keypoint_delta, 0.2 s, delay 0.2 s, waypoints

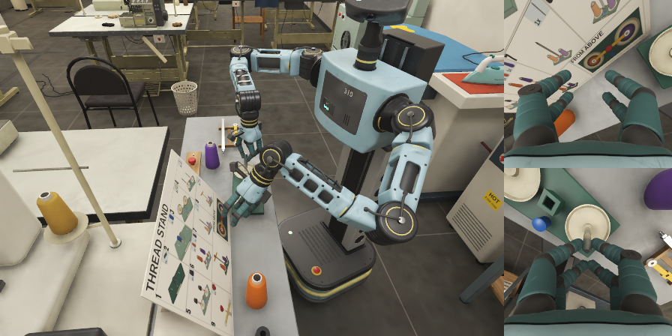R -5 659 835, 0 100 0, -66 0 75, 8, tips 18 -13 131, 19 11 131, -19 6 130, -19 -6 130. L -40 624 522, -46 88 -11, 51 37 78, 46, tips 19 31 131, 19 -31 131, -19 -31 131, -19 31 131. Base. Camera 754, 0 66 76, 100 -1 0

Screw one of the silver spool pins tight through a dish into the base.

R500499500509501490490501511t500494500i500507500m500511500r500490500 L499500498502500502501501503t500500500i500500500m500500500r500500500 B500500500
